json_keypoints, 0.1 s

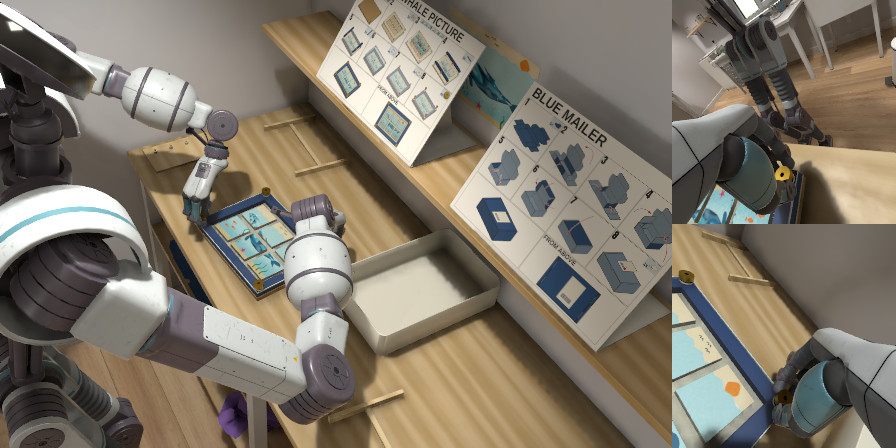R 658 110 54, -1 0 -100, 86 51 -1, 14, tips 21 42 153, 34 76 155, 9 76 154. L 429 378 54, 1 -1 -100, 77 64 0, 14, tips 21 -41 153, 33 -75 154, 8 -77 154. Base. Camera -26 -972 1342, 40 61 -68, 86 -51 5
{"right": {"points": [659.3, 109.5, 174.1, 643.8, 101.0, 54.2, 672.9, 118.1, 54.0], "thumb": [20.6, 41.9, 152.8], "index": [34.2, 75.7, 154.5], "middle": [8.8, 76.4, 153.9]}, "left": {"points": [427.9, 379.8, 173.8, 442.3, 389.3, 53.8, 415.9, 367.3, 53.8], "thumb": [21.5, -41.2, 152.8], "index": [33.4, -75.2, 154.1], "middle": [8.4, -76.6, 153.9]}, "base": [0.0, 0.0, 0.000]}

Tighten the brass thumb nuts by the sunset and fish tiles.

{"right": {"points": [658.7, 111.4, 174.1, 648.5, 109.9, 54.1, 668.3, 112.0, 54.1], "thumb": [24.5, 56.9, 147.9], "index": [32.3, 67.2, 151.7], "middle": [8.7, 69.5, 151.2]}, "left": {"points": [429.0, 377.8, 174.9, 438.8, 379.6, 54.9, 419.4, 374.9, 54.9], "thumb": [23.3, -63.2, 144.8], "index": [31.8, -64.6, 150.6], "middle": [8.5, -66.2, 149.9]}, "base": [0.0, -0.2, 0.000]}
